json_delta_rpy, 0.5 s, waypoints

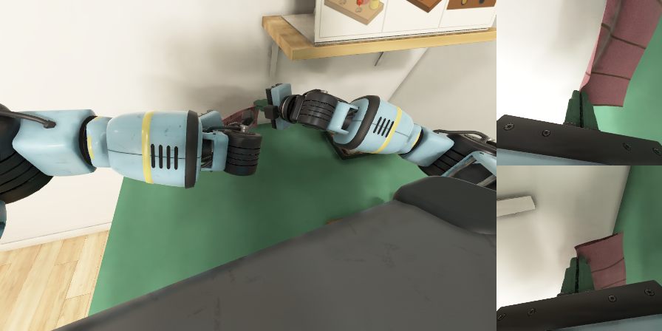R 624 -203 170, 86 32 -39, -37 -13 -92, 2. L 563 -7 173, 86 31 -40, -37 -13 -92, 2. Base. Head -19 54. Camera 196 -22 483, 55 -19 -81, -32 -95 0

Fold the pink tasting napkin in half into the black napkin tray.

{"right": {"position": {"x": -0.3, "y": -1.5, "z": -0.1}, "rotation": {"roll": 0.1, "pitch": -0.1, "yaw": 0.0}, "grip": 0.03}, "left": {"position": {"x": -0.5, "y": -1.5, "z": 0.2}, "rotation": {"roll": 0.1, "pitch": -0.1, "yaw": 0.0}, "grip": 0.03}, "base": {"forward": -5.7, "left": -38.7, "turn_left": -12.8}}
